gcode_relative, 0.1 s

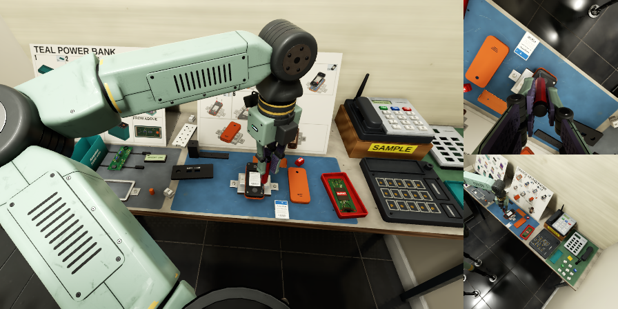R 579 -50 948, 0 0 -100, -57 82 0, 13. Base. Head 4 45. Camera 237 5 1320, 70 5 -71, 6 -100 0

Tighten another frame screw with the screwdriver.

G91 G1 X0.0 Y0.0 Z0.0 A0.1 B0.1 C10.3 S0.0
